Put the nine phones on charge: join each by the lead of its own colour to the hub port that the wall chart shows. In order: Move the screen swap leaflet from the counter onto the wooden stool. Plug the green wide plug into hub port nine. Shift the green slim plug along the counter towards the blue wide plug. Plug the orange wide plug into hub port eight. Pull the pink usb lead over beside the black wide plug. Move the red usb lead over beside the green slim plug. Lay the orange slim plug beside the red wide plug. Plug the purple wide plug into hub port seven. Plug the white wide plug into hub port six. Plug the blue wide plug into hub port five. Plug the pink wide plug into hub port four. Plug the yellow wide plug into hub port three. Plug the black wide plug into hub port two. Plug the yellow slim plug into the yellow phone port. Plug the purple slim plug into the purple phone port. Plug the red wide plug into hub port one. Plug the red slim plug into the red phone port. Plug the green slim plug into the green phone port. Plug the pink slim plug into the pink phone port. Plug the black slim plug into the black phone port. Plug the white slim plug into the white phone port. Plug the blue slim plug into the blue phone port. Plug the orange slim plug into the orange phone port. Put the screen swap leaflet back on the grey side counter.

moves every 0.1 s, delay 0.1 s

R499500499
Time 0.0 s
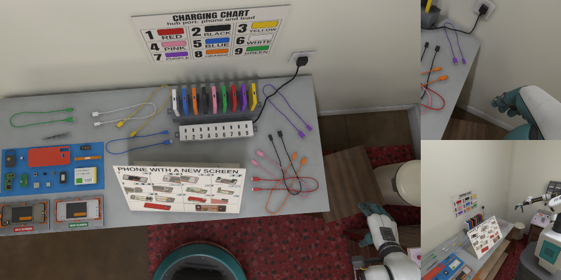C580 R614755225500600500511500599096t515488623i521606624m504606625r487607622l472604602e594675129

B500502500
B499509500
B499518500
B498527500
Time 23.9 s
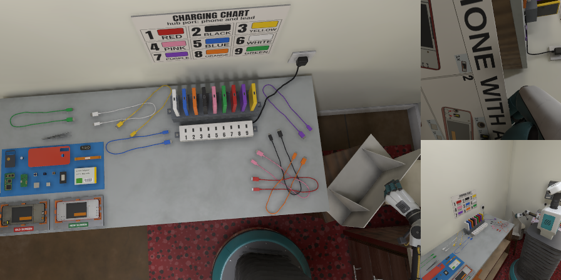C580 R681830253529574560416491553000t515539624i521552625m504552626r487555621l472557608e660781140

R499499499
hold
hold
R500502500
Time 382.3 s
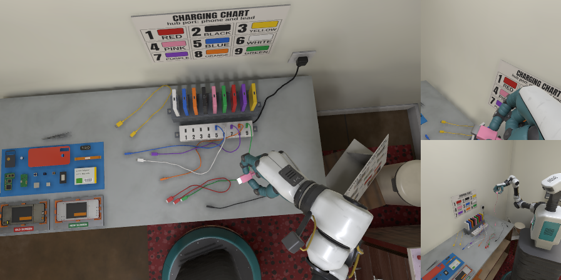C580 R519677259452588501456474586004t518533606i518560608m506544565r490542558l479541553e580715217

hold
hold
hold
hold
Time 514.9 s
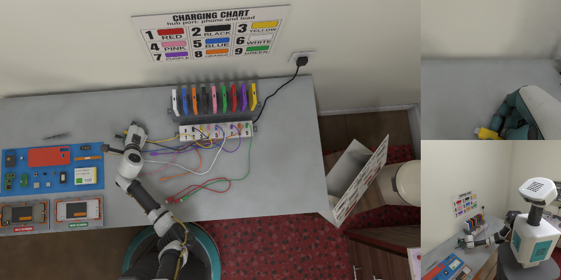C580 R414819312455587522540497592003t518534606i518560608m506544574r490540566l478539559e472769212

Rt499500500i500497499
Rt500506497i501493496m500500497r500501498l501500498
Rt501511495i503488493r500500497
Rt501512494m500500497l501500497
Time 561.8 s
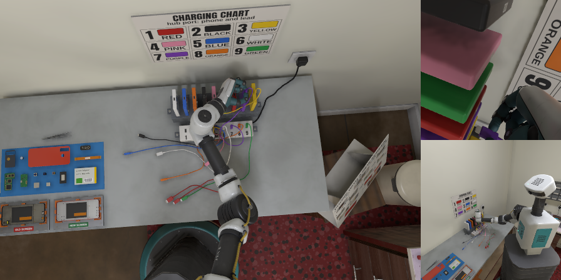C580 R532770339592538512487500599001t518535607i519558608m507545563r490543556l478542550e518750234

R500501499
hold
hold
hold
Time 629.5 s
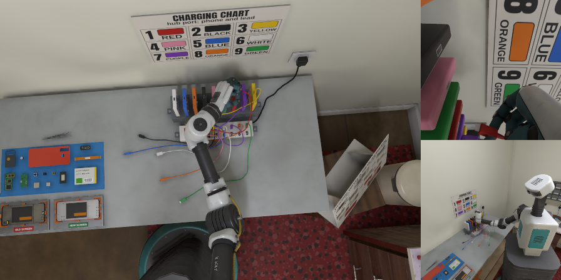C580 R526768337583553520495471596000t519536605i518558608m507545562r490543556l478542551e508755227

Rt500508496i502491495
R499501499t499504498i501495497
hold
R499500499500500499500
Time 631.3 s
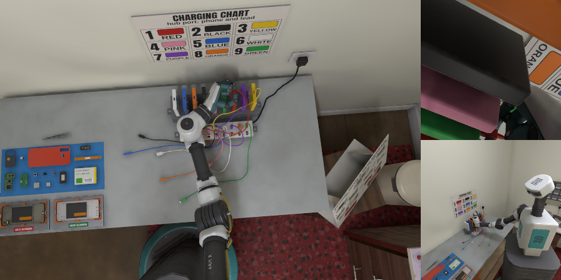C580 R524770338597518516486487598001t519535606i518558608m507545562r490543556l478542551e500753230

hold
R500502499t500506497i501494497m500500501
R500504499t501509496i502491496
R499504499
R499503499i502491495
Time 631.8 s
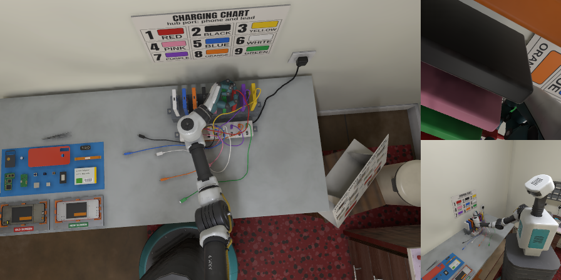C580 R524770338597518516487487598001t519536605i518558608m507545563r490543556l478542551e500753230

R499504499t500509496
R500505498500499500500t501511495i502488493
R500506498t501513493i502487492
R501507497499498500500t502515492i501485490
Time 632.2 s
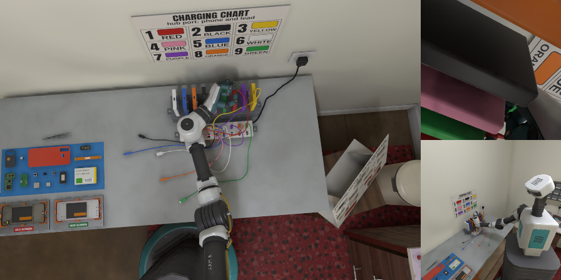C580 R524771338597518516486486598000t518537605i520558608m507545563r490543556l478542551e500753230

R500507497499498500500t503516491i501483488
R500506497499498499500t504517490i502481487
Rt505517490i503480486
R500506498
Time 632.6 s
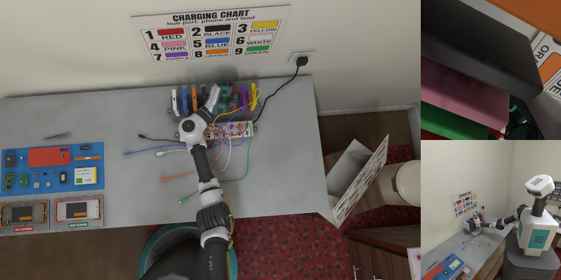C580 R524771337597517519483487598000t516538604i519559608m507545563r490543556l478542551e502754229

Rm500500499
hold
Rt505518490
R500506498500496500500t505519489i505479485
R500506497500493500500
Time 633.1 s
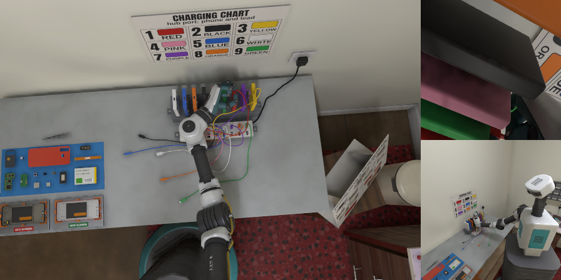C580 R524772337597517519483487598000t516538604i518558608m507545562r490543556l478542551e502754229

R500507497499497500500
R500507498499503500500
R498507498499508500500
R498508498499509499500
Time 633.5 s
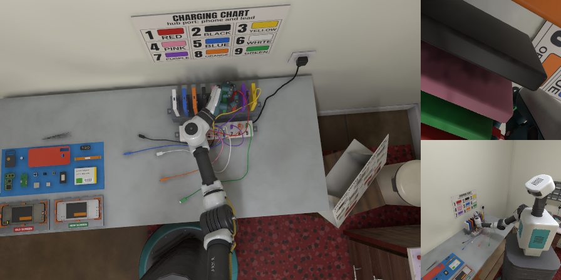C580 R525772337596518522480486597000t517538604i518559608m507545562r490543556l478542551e503755228

R498508498499504499500
R499508498499497500500
R500508497499495500500
R500508497499496500500
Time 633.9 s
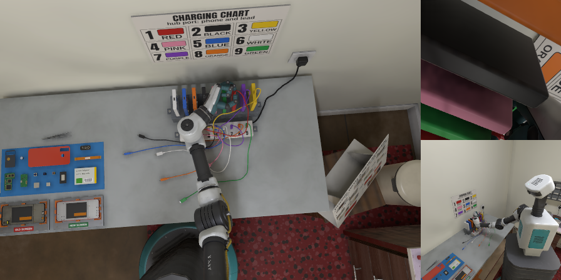C580 R524772337597518517485486598000t516539604i518559608m507545562r490543556l478542551e500753230

hold
hold
hold
R499508498497497499500
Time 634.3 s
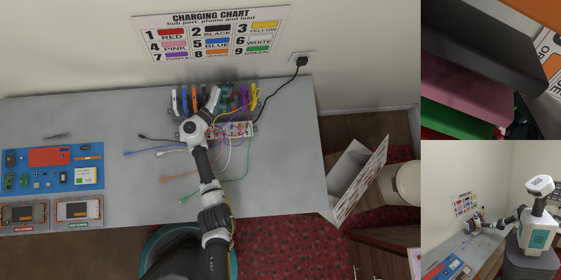C580 R524772337596518520482486597000t516539604i518559608m507545562r490543556l478542551e502754228

R499508499496495499500
R499508499495498499500t506518490i505478484
R498508499495502499500
R498509499496506499500
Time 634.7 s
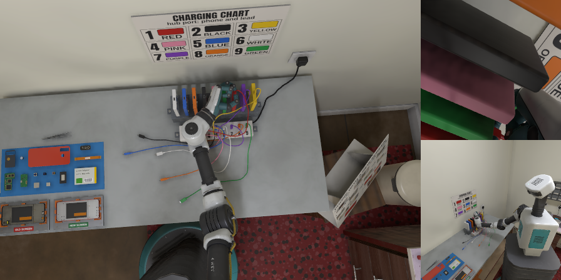C580 R524772338596518523479490597000t517538604i518559608m507545562r490543556l478542551e503755228

R498509498497507500500
R498509498497504500500
R499509498498499500500
R500508498499497499500
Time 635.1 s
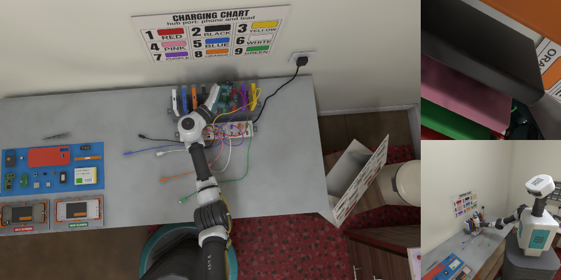C580 R524773338597519515486493599000t517538604i518558608m507545562r490543556l478542551e500753230

R500507498499497499500
hold
hold
R499504499
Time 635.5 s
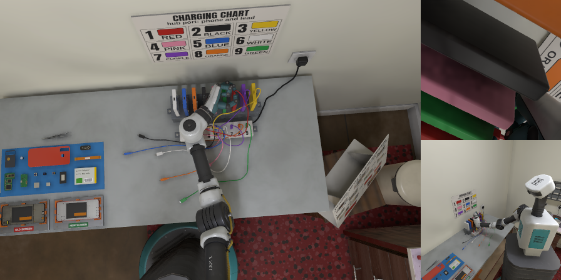C580 R524773338597518519482494598000t517538604i518558608m507545562r490543556l478542551e501753229

R499501499t504515493i504483489
R499500499t501505498i501494497
Rt499499500i500501500
Rt500497500i500503500
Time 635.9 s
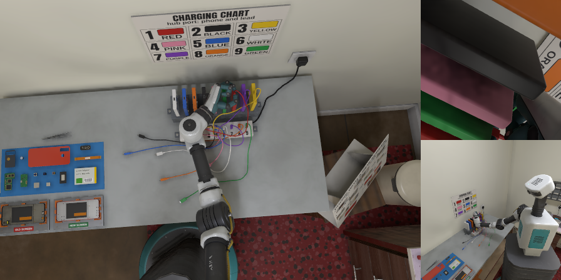C580 R524773338597519518482494598000t518537605i518558608m507545562r490543556l478542551e501754229

Rt500497499i500503499
hold
Rt500499500
Rt500499501i500502500m500499504r500498502l500499501
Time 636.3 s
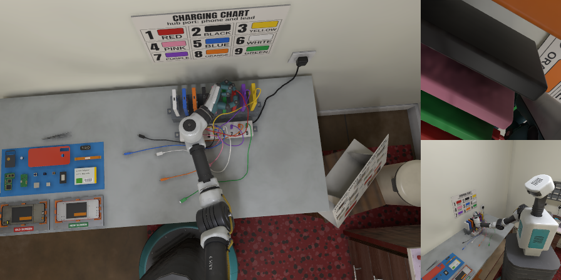C580 R524773338597518518482495598005t518534604i518562607m507545562r490543556l478542551e501754229

R499500499t500498501m500499506r500498506l501498505
R494498498t500498501r500500505l500498504
R488495496t500498501m500500506r500499503l501498504
R484490494m500500506r500500502l501499504
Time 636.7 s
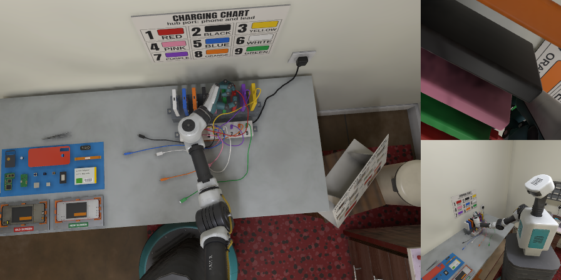C580 R522772337597518519482495598007t518532605i518564607m507544568r490541561l478540555e501754229

R481487491t500498501l501499504
R476485489500500501500r500500502l500500503
R472485485500500503500m500500501r500500502
R469489478500498509500r500500502
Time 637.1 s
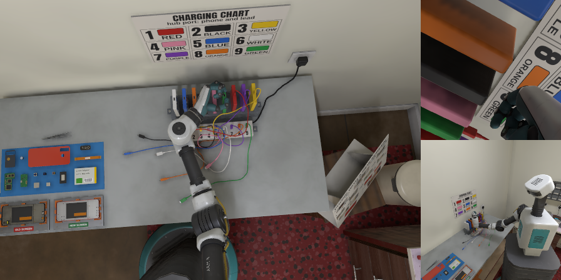C580 R514767334596520519482494598009t517530606i518564607m507544573r490541563l479539559e497756227

R471495471500497514500r500500502
R478498472499497513500
R486500478499498510500
R494500489500499505500
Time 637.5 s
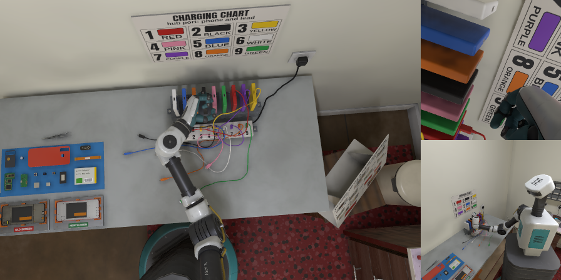C580 R503765324591536522479492597009t517530607i518564607m507544574r490541565l478539559e495761219

R497501496500500502500
hold
hold
R500500499
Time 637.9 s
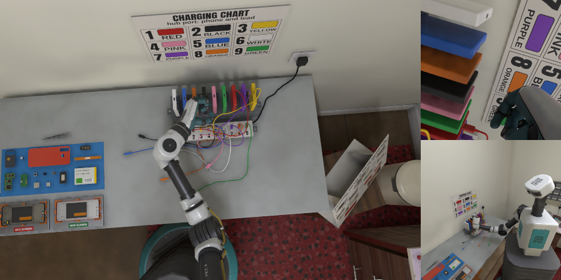C580 R502765322589539523479491597009t518530607i518564607m507544574r490541565l478539559e495763217

B497495503
B492487508
B487478514
B483473517
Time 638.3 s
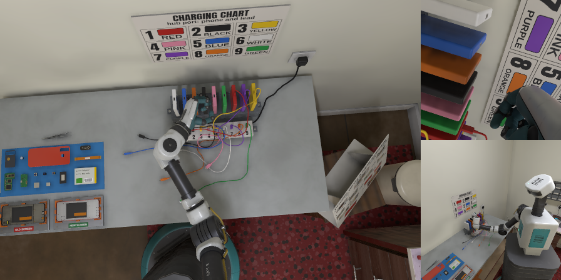C580 R502765323589539524478491597009t518530607i518564607m507544574r490541565l478539559e497763218

B481470519
B482471518
B485475516
B489483511
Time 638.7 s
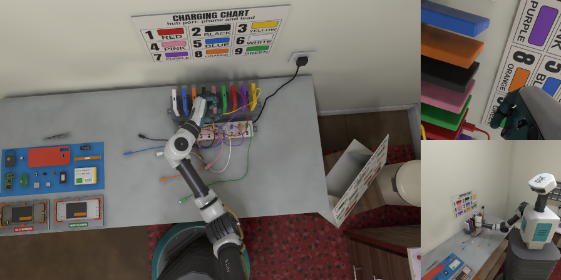C580 R509765325587539529472491596009t517530607i518564607m507544574r490541565l478539559e508763220

B495492506
hold
hold
hold
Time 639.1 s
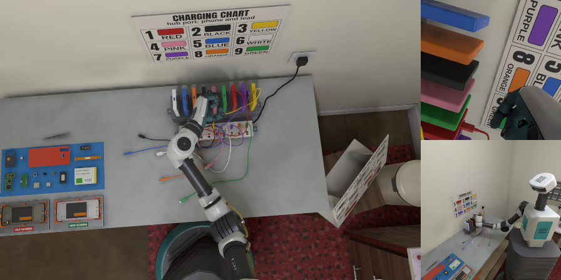C580 R509765326587539530471491595009t518530607i518564607m507544574r490541565l478539559e511763221

hold
hold
hold
hold
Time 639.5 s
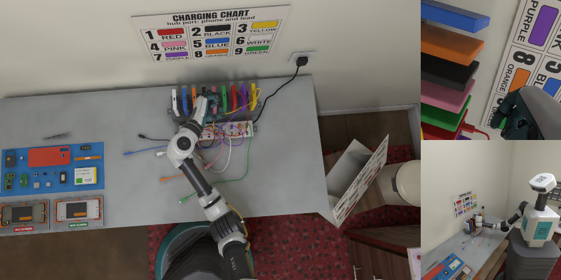C580 R509765326587539530471491595009t518530607i518564607m507544574r490541565l478539559e511763221

R497504490498499505500
R494509480497498511500
R491514468495496518500
R489517458493495524500
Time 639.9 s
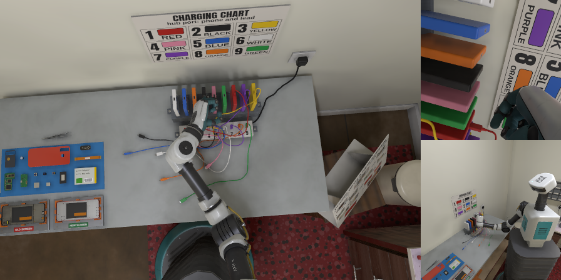C580 R507769319579553531469490595009t518530607i518564607m507544574r490541565l478539559e514766215

R487520450490495528500
R485522445489494530500
R484523443488493532500
R484523442487493532500
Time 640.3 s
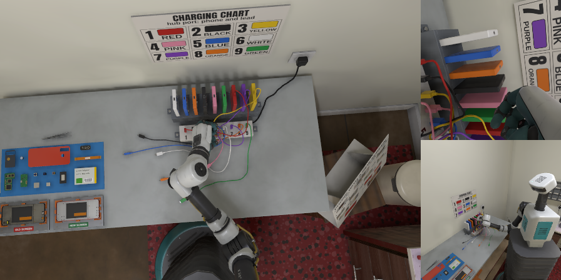C580 R500778300552581528465490593009t518530607i518564607m507544574r490541565l478539559e521771205

R484523442485493531500
R483523441484493531500
R482523441484493531500
R482523442483494530500
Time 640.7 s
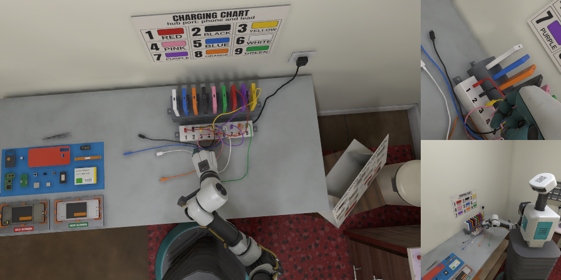C580 R491787275508599513460491591009t518530607i518564607m507544574r490541565l478539559e540772189

R482525446482494530500
R482527452481494529500
R483529464484496523500
R485531477489498517500
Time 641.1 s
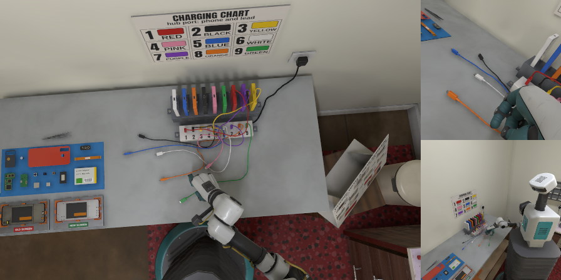C580 R482797252468594488454496589009t518530607i518564607m507544574r490541565l478539559e562764178

R487528487494499509500
R489522493
R493512498
hold
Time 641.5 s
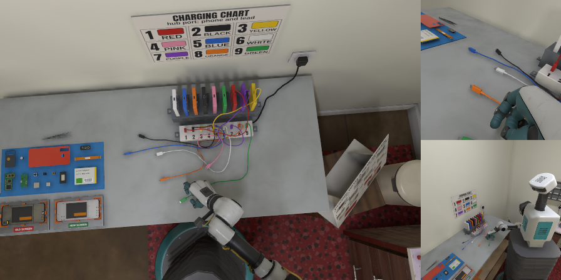C580 R477807247457588481453497588009t518530607i518564607m507544574r490541565l478539559e558765171

R500501500500500500500
hold
R498502500
R494510498500498500500
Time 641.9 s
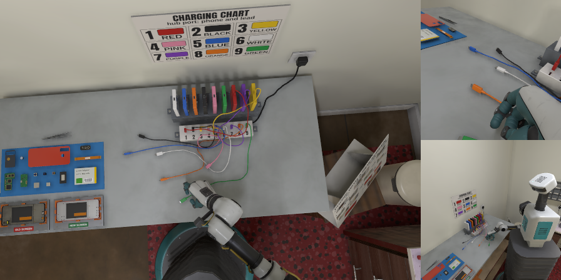C580 R477807247457588480453497588009t518530607i518564607m507544574r490541565l478539559e558765171

R491519497500496500500
R490522496500495500500
R490520496500496500500
R492517496
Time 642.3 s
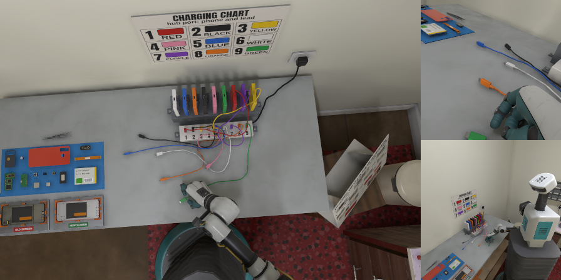C580 R474814246458588478449497586009t518530607i518564607m507544574r490541565l478539559e553768170

R493513497
R495509497
R496507498
R498505499
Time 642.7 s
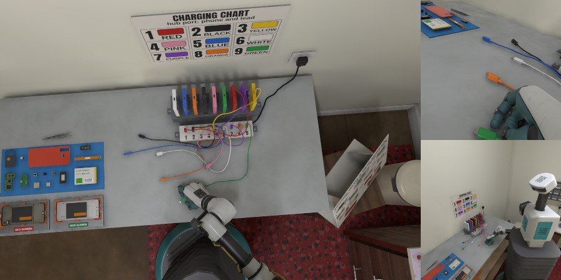C580 R471819245458588478448497585009t518530606i518564607m507544574r490541565l478539559e548769168

hold
Rt499504501i500495500
hold
hold
Rt499503501i500495500
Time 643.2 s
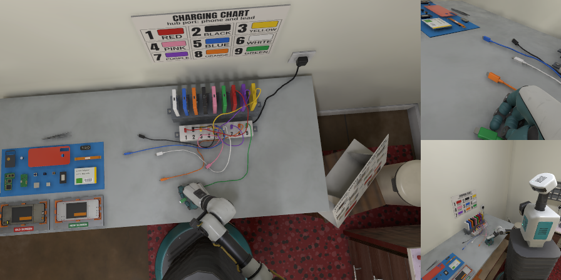C580 R471819245459588478448497585005t518532606i518560608m507544574r490541565l478539559e548770168

hold
Rt499498501i500499500
Rt500503498i501497497m500500499r500500499l500500499
Rt500508496i502492495m500500497r500500497l501500497
Rt500511495i502490494
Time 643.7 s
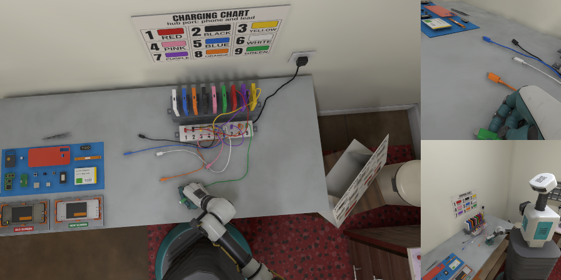C580 R471819245458588478448497585003t519533605i518558607m507544574r490541565l478539559e548770168

Rm500500497r500500497l501501497
Rt500512495i502488494m500500497r500500497l501501498
Rm500500497l500500498
Rm500500497r499500497l500500498
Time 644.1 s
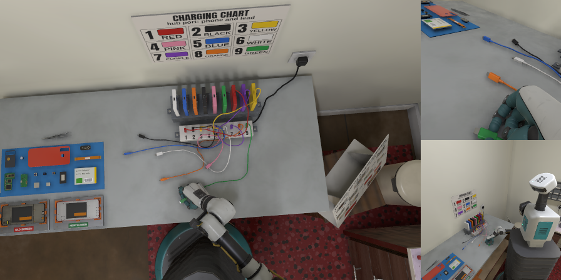C580 R471819245458588478448497585002t519534605i519558607m507544570r491541561l479540556e548770168

hold
Rm500500497r500501497l500501498
hold
Rm500500497r500501498l500501498
R499500499501500499500
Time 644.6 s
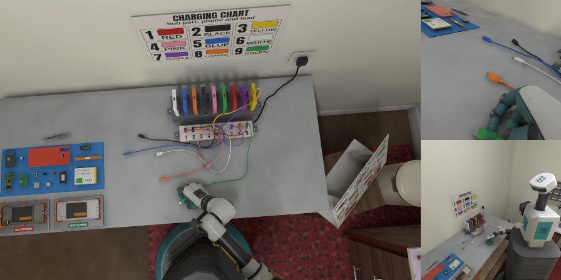C580 R471819245458588478448497585001t519534606i521557608m507544565r490541558l479540553e548770168

R500492499502500497500
R501481501503500495500t501509495i500490494m500501499r500501499l500501499
R504471503504500494500t501506497i499494496
R508463505505500492500t501504498i499495497r500501499
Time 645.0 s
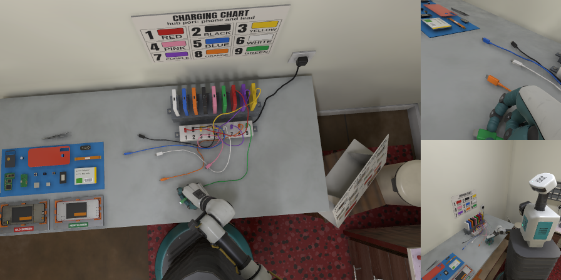C580 R472815245462590480448497585001t518535606i521557608m507544563r490542556l478541551e547770167

R512458507506499489500
R518463512507499488500t501506497i501494496
R524475516508500487500t501507496i501492495
R525499516507500489500t501509496i501491495
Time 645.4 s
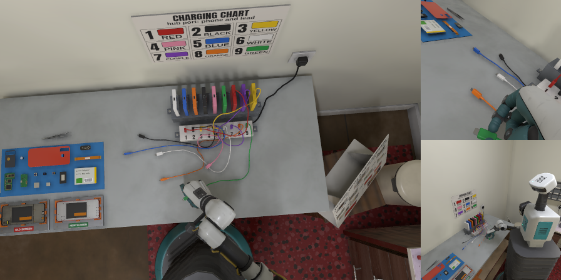C580 R478799248475596488447497585002t519534606i519557608m507545563r490542556l478542551e550769171

R518527512505500493500t501507496i501493496
R510542506502500496500t501509495i502492495
R502541501t500508496i501493496
R498532500t500509495i501492495
